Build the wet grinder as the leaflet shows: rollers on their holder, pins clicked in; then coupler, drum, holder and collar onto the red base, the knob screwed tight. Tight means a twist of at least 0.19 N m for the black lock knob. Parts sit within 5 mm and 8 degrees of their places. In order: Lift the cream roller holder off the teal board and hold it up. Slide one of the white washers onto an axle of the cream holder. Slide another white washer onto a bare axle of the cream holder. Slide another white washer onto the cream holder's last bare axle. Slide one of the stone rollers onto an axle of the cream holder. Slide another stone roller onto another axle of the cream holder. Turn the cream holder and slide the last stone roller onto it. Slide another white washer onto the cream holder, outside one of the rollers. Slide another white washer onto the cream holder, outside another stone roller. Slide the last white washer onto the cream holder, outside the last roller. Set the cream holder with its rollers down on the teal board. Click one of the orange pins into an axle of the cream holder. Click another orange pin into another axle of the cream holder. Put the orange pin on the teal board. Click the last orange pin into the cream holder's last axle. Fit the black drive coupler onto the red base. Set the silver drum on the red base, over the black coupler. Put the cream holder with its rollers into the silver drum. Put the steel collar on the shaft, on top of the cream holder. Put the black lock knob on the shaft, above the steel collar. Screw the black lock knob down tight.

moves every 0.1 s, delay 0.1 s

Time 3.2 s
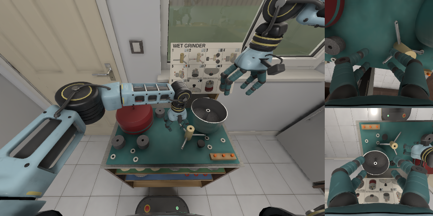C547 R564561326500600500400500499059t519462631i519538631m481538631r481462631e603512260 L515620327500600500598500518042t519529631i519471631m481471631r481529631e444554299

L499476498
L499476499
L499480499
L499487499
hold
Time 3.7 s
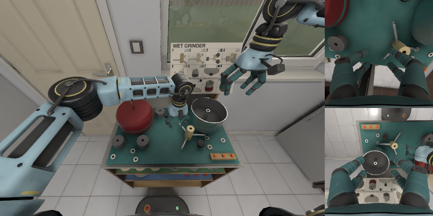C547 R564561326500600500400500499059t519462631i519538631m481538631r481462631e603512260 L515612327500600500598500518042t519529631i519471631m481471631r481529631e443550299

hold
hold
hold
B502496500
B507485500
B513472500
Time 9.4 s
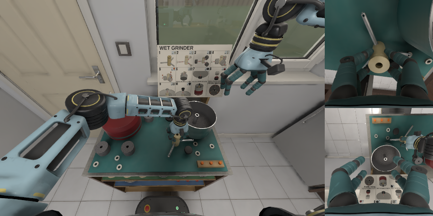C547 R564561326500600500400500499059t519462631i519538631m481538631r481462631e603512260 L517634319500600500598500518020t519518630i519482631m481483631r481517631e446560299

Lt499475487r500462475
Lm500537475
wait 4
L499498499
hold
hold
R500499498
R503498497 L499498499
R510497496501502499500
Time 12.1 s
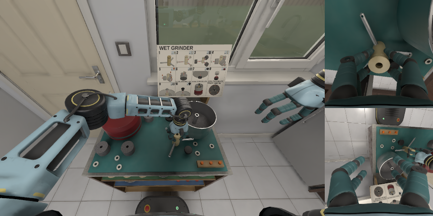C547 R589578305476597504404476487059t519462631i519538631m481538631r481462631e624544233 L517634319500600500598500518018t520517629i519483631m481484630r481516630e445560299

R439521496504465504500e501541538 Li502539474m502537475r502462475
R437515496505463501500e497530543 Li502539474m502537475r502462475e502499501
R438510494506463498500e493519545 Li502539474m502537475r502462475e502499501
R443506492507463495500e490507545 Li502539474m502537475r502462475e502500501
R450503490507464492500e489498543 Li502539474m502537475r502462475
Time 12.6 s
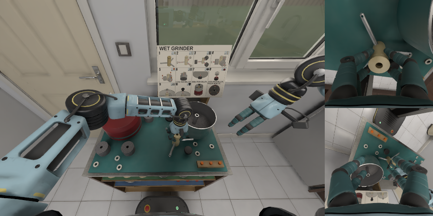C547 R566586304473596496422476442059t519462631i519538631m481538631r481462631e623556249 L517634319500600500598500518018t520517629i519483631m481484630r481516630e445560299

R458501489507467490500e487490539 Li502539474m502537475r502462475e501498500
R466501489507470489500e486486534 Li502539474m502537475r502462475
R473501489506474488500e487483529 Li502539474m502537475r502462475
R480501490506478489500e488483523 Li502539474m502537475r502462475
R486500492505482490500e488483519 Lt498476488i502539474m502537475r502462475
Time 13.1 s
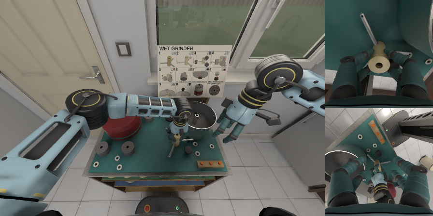C547 R552587300487599496450490414059t519462631i519538631m481538631r481462631e620553261 L517634319500600500598500518018t520517629i519483631m481484630r481516630e446559299

R490500493504486491500e491485514 Li502539474m502537476r502462475
R494500495503491493500e493489510 Li502539474m502537475r502462475
R496500496501495496500e496494506 Li502539474m502537475r502462475
Re498497503 Li502539474m502537475r502462475
Li502539474m502537475r502462475
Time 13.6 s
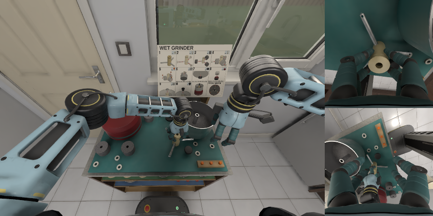C547 R548587298500600500466500406059t519462631i519538631m481538631r481462631e616546266 L518634319500600500598500518018t520517630i519483631m481484630r481516630e446559299

Li502539474m502537475r502462475
Li502539474m502537475r502462475
Li502539474m502537475r502462475
R499500499t500505500i500495500m500495500r500505500 L499497499i502539473m502537475r502462475
R502507502501503500500t500512500i500488500m500488500r500512500 L499492499i502539473m502537475r502462475
R505516505501507500500t500512500 L499485499i502539474m503537475r502462475
R512531512501513500500t500504500i500495500m500495500r500505500 L499473499i503539474m503537475r503462475
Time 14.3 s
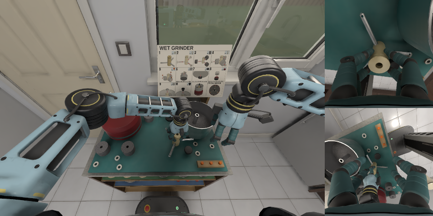C547 R549588298500600500466500406052t519467631i519534631m481534631r481466631e616547266 L518633319500600500598500518018t520517630i519483630m481484630r481516630e446559299

R517545518502519501500t500508498i500488497m500488497r500512497 L499460499500499500500i503539474m503537475r503462475
R522558523502524501500t500503500i500496500m500496500r500504500 L500450498i503539474m503537475r503462475
R525565525502527501500t500509498i500486496m500486496r500514496 L499446498500497500500i503539474m503537475r503462475
R527569526503529501500t500500501i500500501m500500501r500500501 L497450496500492500500i503539474m503537475r503462475
R527570526503530501500 L495458495500484500500t498476488i503539474m503537475r503462475
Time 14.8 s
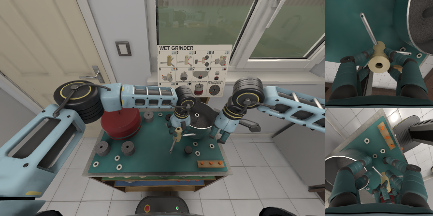C547 R556609307498600501440500420025t519479630i519520630m481520630r481480630e619555262 L518616319501600500598499520018t520517630i519483630m481484630r481516630e443550299

R525568525503528501500 L493469492500475500500i503539474m503537475r503462475
R523564522503525501500i500503501m500503501r500497501e499514501 L491479490500467501500i503539474m503537475r503462475
R518552516503519501500e498509503 L490485489500461500500i503539474m503537475r503462475
R512539510502513501500e498508503 L489488488499459500500i503539474m503537475r503462475
R506522505e498505503 L489488488499458500500i503539474m503537475r503462475
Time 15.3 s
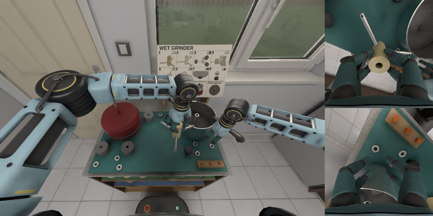C547 R565632316497600503418500443030t519477631i519523631m481523631r481477631e619560261 L515606316500600501586500552018t520517630i519483630m481484630r481516630e440545299

R502511502 L489489487499458500500i503539474m503537475r503462475
L489489487500457500500i503539474m503537475r503462475
L489489488500457500500i503539474m503537475r503462475
L489489488500457500500i503539474m503537475r503462475
L489489488499458500500i503539473m503537475r503462474
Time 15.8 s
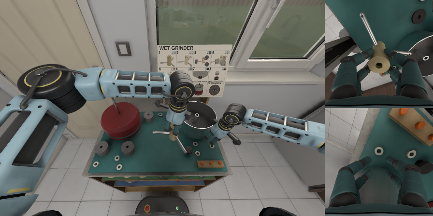C547 R567638318497600505414500448030t519477631i519523631m481523631r481477631e619561262 L511602312500600501542499591018t520517630i519483630m481484630r481516630e436541298

L489489488499458500500i503539473m503537475r503462474
L489489487499458500500i503539473m503537475r503462474
L489489488500457500500i503539474m503537475r503462475
L489489488500457500500i503539474m503537475r503462475
L489490488500459500500i503539474m503537475r503462475
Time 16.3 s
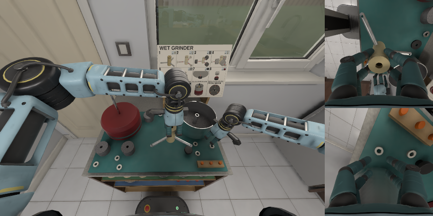C547 R567638318497600505414500448030t519477631i519523631m481523631r481477631e619561262 L507598307500600501478500598018t520517630i519483630m481484630r481516630e430536296

L490490488499461500500i503539473m503537475r503462474
L492492490499468500500i503539473m503537475r503462474
L494493493500475500500i503539473m503537475r503462474
L496495495500485501500i503539474m503537475r503462475
L497497497i503539473m503537475r503462474
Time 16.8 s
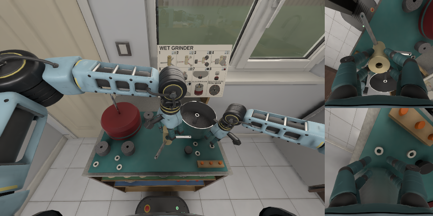C547 R567638318497600505414500448030t519477631i519523631m481523631r481477631e619561262 L504595303500600500436500577018t520517630i519483630m481484630r481516630e428533295

Li503539473m504537475r503462474
Li503539473m504537475r504462474
Li504539473m504537475r504462474
Li504539474m504537475r504462475
Li504539474m504537475r504462475
Li504539474m504537475r504462475
Lt497476488i504539473m504537475r504462474
L499500499i504539474m504537475r504462475
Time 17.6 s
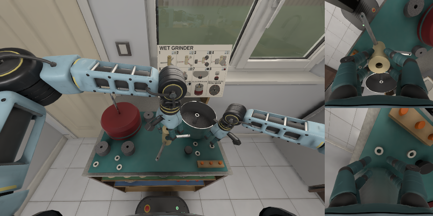C547 R567638318497600505414500448030t519477631i519523631m481523631r481477631e619561262 L503595303499600500433499574018t519517630i519483630m481484630r481516630e428533295

Li504539474m504537475r504462475
Li504539474m504538475r504462475
Li504539474m504538475r504462475
L499498498i504539474m504538475r504462475
Li504539474m504538475r504462475
R499503499 Li504539474m504538475r504462475
R499511498500501499500 Li504539474m504538475r504462475
R499521498 Li504539474m504538475r504462475
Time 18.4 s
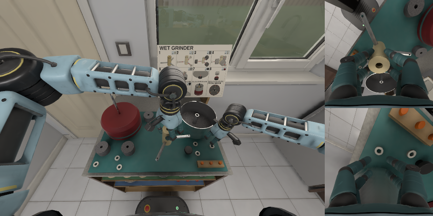C547 R567639318497600505414500448030t519477631i519523631m481523631r481477631e619561262 L504595303499600500433499574018t519518630i519483630m481484630r481516630e428533295

R499530498 Li504539474m504538475r504462475
R499531498 Li504539474m504538475r504462475
R499524498 Li504539474m504538475r504462475
R499515498 Li504539474m504538475r504462475
Li504539474m504538475r504462475
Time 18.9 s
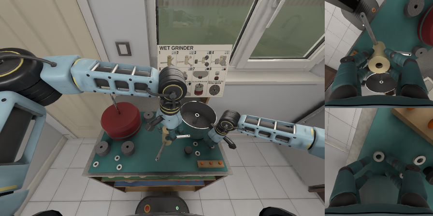C547 R567650318498600504414500449030t519477631i519523631m481523631r481477631e617565265 L504595303499600500433499574018t519518630i519483630m481484630r481516630e428533295

R499503499 Li504539474m504538475r504462475
Li504539474m504538475r504462475
Rt500505500i500495500m500495500r500505500 Lt498476489i504539474m504538475r504462475
Li504539474m504538475r504462475
Rm500495500r500505500 Li504539474m504538475r504462475
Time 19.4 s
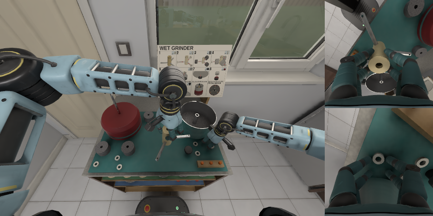C547 R567651318498600504414500449030t519477631i519523631m481523631r481477631e617565265 L504595303499600500433499574018t519518630i519483630m481484630r481516630e428533295

Rt500505500i500495500m500496500r500504500 Li504539474m504537475r504462475
Ri500494500 Li504539474m504537475r504462475
Rt500502499i500496499m500497499r500503499 Li504539474m504537475r504462475
Li504539474m504537475r504462475
Rt500502499i500495498m500497499r500503499 Li504539474m504537475r504462475
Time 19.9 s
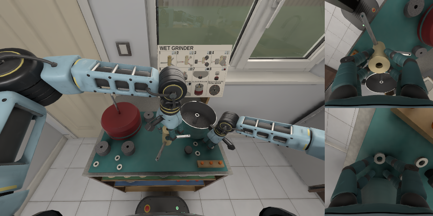C547 R567651318498600504414500449023t519483631i519522632m481516631r481484631e617565265 L504595303499600500433499574018t519518630i519483630m481484630r481516630e428533295

Li504539474m504537475r504462475
Li504539474m504537475r504462475
Li504539474m504537475r504462475
Li504539474m504537475r504462475
R500500499 Li504539474m504537475r504462475
R499494499 Li504539474m504537475r504462475
R499486499 Li504539474m504537475r504462475
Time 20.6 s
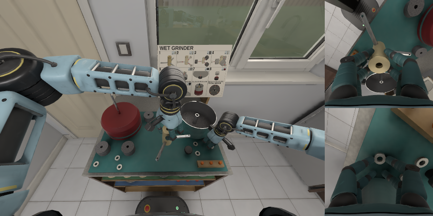C547 R567651318498600504414500449022t519483631i519522631m481514630r481486630e617565265 L504595303499600500433499574018t519518630i519483630m481484630r481516630e428533295

R499472499 Li504539474m504537475r504462475
R499460498 Li504539474m504537475r504462475
R498452498501499501500 Li504539474m504537475r504462475
R497450497500498503500 Li504539474m504537475r504462475
R494454496501494509500 Li504539474m504537475r504462475
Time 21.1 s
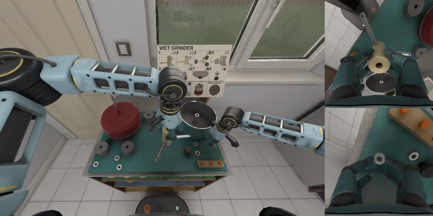C547 R567640317498600505414501449022t519483631i519521631m481514630r481486630e619562262 L504595303499600500433499574018t519518630i519483630m481484630r481516630e428533295

R491461494502489516500 Li504539474m504537475r504462475
R487469491503484523500 Li504539474m504537475r504462475
R484475489505480529500 Li504539474m504537475r504462475
R482478489507479532500 Li504539474m504537475r504462475
R481480489509479534500 Li504539474m504537475r504462475
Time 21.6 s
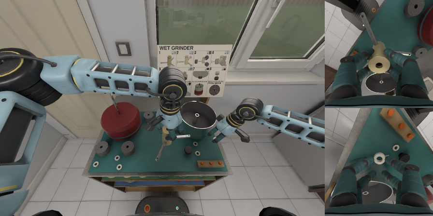C547 R562624315470595506427481434022t519483631i519521631m481514630r481486630e623558250 L504595303499600500433499574018t519518630i519483630m481484630r481516630e428533295

R481481489511480535500 Li504539474m504537475r504462475
R481481489514481535500 Li504539474m504537475r504462475
R481481490516482535500 Li504539474m504537475r504462475
R481482490517483535500 Li504539474m504537475r504462475
R481483490517484535500 Li504539474m504537475r504462475
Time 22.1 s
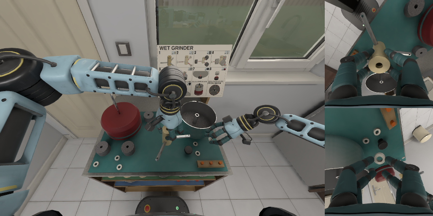C547 R553616310429570505462468413022t519483631i519521631m481514630r481486630e625557241 L503595303499600500433499574018t519518630i519483630m481484630r481516630e428533295

R481483490518486536500 Li504539474m504537475r504462475
R481483490520488536500 Li504539474m504537475r504462475
R480483490521491536500 Li504539474m504537475r504462475
R480484490521493535500 Li504539474m504537475r504462475
R481485490520495533500 Li504539474m504537475r504462475
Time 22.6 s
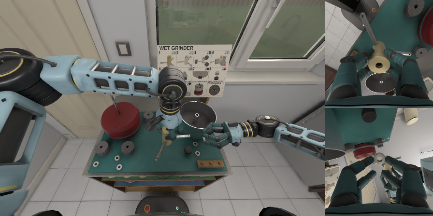C547 R545609306404528501493481402022t519483631i519521631m481514630r481486630e625560243 L503595303499600500433499574018t519518630i519483630m481484630r481516630e428533295

R484487492517497528500 Li504539474m504537475r504462475
R488490494513498521500 Li504539474m504537475r504462475
R492494496508499513500 Li504539474m504537475r504462475
Li504539474m504537475r504462475
Li504539474m504537475r504462475
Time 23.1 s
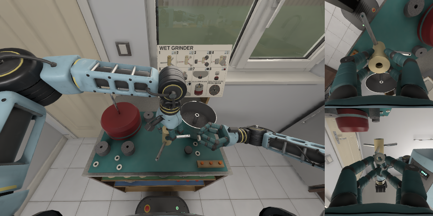C547 R540604304400497499501499400022t519483631i519521631m481514630r481486630e624563247 L503595303499600500433499574018t519518630i519483630m481484630r481516630e428533295

Li504539474m504537475r504462475
Li504539474m504537475r504462475
Li504539474m504537475r504462475
R497499500500499500500e499499506 Li504539474m504538475r504462475
R491499504500497500500e497500513 Li504539474m504538475r504462475
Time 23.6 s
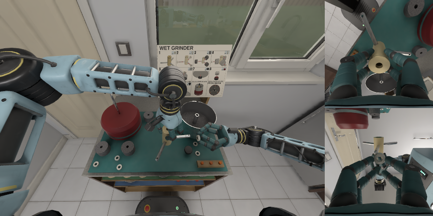C547 R539604304400495499501500400022t519483631i519521631m481514630r481486630e623564247 L503595303499600500433499574018t519518630i519483630m481484630r481516630e428533295

R486499506500495500500 Li504539474m504537475r504462475
R480499507500495499500 Li504539474m504537475r504462475
R479499505501496499500 Li504539474m504537475r504462475
R479499502 Li504539474m504538475r504462475
R478499499 Li504539474m504538475r504462475
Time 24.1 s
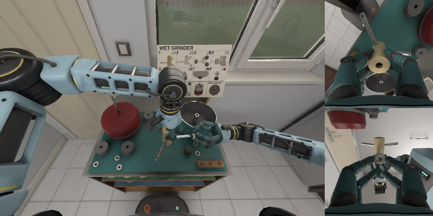C547 R533604306400496493507500400022t519483631i519521631m481514630r481486630e621565254 L503595303499600500433499574018t519518630i519483630m481484630r481516630e428533295

R474499497500500500500 Li504539474m504537475r504462475
R469499496 Li504539474m504537475r504462475
R467499496 Li504539474m504537475r504462475
R469499496 Li504539474m504538475r504462475
R475499496 Li504539474m504538475r504462475
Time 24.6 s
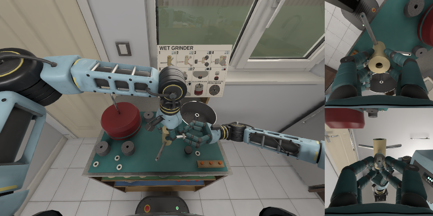C547 R521604305400496493507500400022t519483631i519521631m481514630r481486630e619568259 L504595303499600500433499574018t519518630i519483630m481484630r481516630e428533295

R483499497 Li504539474m504537475r504462475
R491499497 Li504539474m504537475r504462475
Li504539474m504537475r504462475
Li504539474m504538475r504462475
Li504539474m504538475r504462475
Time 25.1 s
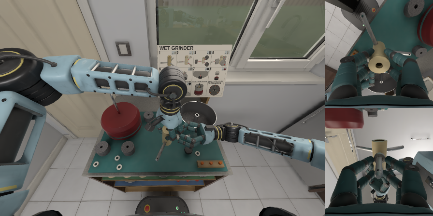C547 R517603305400496493507500400022t519483631i519521631m481514630r481486630e618568260 L504595303499600500433499575018t519518630i519483630m481484630r481516630e428533295

Li504539474m504538475r504462475
Ri500497500 Li504539474m504537475r504462475
Rt500501500i500499500 Li504539474m504537475r504462475
Rt500499500i500501500m500501500r500499500 Li504539474m504537475r504462475
Rt500497500i500503500m500503500r500497500 Li504539474m504538475r504462475
Rt500495500i500505500m500506500r500494500 Li504539474m504538475r504462475
Rm500505500r500495500 Li504539474m504538475r504462475
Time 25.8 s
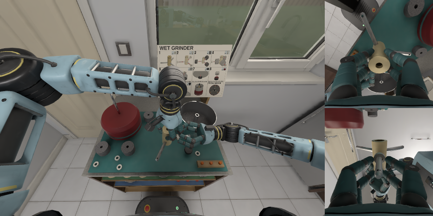C547 R517603305400496493507500400025t519481631i519522631m481515630r481485630e619568260 L504595303499600500433499574018t519518630i519483630m481484630r481516630e428533295

Rt500497500i500501500m500506501r500494501 Li504539474m504537475r504462475
Ri500499500m500505501r500495501 Li504539474m504537475r504462475
Rt500499500 Li504539474m504538475r504462475
Li504539474m504538475r504462475
Li504539474m504538475r504462475
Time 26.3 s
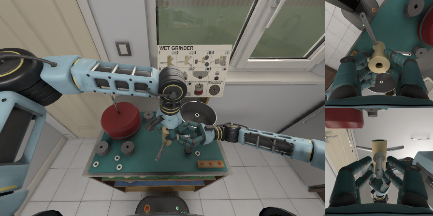C547 R517603305400496493507500400031t519477631i519524631m481523631r481477631e619568260 L504595303499600500433499574018t519518630i519483630m481484630r481516630e428533295

Rm500501500r500499500 Li504539474m504537475r504462475
R501499499 Li504539474m504537475r504462475
R508499499 Li504539474m504538475r504462475
R519499500 Li504539474m504538475r504462475
R535499502 Li504539474m504538475r504462475
R547499503 Li504539474m504537475r504462475
R548499503 Li504539474m504537475r504462475
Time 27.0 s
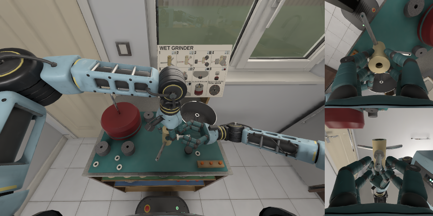C547 R525603305400496493507500400031t519477631i519524631m481523631r481477631e621566256 L504595303499600500433499574018t519518630i519483630m481484630r481516630e428533295

R540499503 Li504539474m504538475r504462475
R525499501 Li504539474m504538475r504462475
R512500500 Li504539474m504538475r504462475
Li504539474m504538475r504462475
Li504539474m504538475r504462475
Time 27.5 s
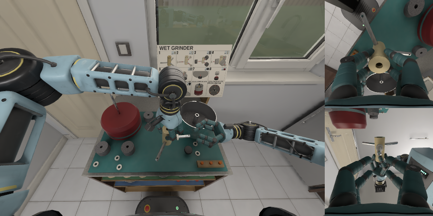C547 R537603306400496493507500400031t519477631i519524631m481523631r481477631e622565252 L503595303499600500433499574018t519518630i519483630m481484630r481516630e428533295

Li504539474m504538475r504462475
R499499499 Li504539474m504538475r504462475
Li504539473m504538474r504462474
R499499499 Li504539473m504538474r504462474 B500502500
Li504539474m504537475r504462475 B500503501
Li504539474m504537475r504462475 B500505502
Li504539474m504537475r504462475 B501507502
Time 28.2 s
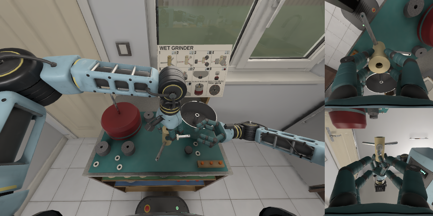C547 R537603306400496493507500400031t519477631i519524631m481523631r481477631e621565252 L503595303499600500433499574018t519518630i519483630m481484630r481516630e427533295

Li504539474m504538475r504462475 B501508502
Li504539474m504538475r504462475 B501509503
Li504539474m504538475r504462475 B500509503
Li504539474m504537475r504462475 B500510503
Li504539474m504537475r504462475 B501510503
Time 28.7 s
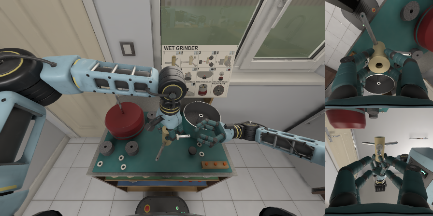C547 R538603306400496493507500400031t519477631i519524631m481523631r481477631e621565252 L503595303499600500433499574018t519518630i519483630m481484630r481516630e427533295

Li504539474m504538475r504462475 B501510503
Li504539474m504538475r504462475 B501509503
Li504539474m504538475r504462475 B501508503
Li504539474m504537475r504462475 B501507503
Li504539474m504537475r504462475 B501506502
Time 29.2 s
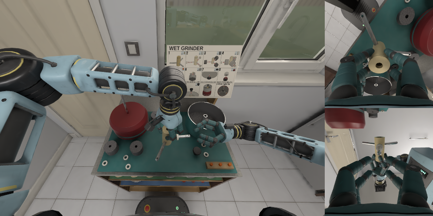C547 R538603306400496493507500400031t519477631i519524631m481523631r481477631e622565252 L504595303499600500433499574018t519518630i519483630m481484630r481516630e428533295

Li504539474m504538475r504462475 B501505502
Li504539474m504538475r504462475
Li504539474m504538475r504462475 B500492498
Li504539474m504537475r504462475 B499486495
Li504539474m504537475r504462475
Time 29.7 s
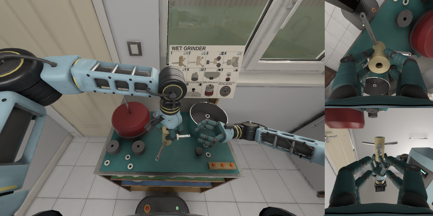C547 R538603307400496493507500400031t519477631i519524631m481523631r481477631e623565253 L504595303500600500433500574018t519518630i519483630m481484630r481516630e429533295

Li504539474m505538475r504462475
Li504539474m505538475r505462475
Li504539474m505538475r505462475
Li504539474m505538475r505462475
Li504539474m505538475r505462475
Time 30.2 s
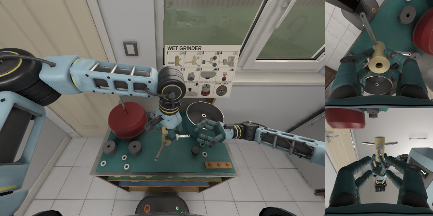C547 R538603306400496493507500400031t519477631i519524631m481523631r481477631e623565252 L503595303500600500433500574018t519518630i519483630m481484630r481516630e429533295

Li504539474m505538475r505462475
Li504539474m505538475r505462475
Li504539474m505538475r505462475
Li504539474m505538475r505462475
Li504539474m505538475r505462475
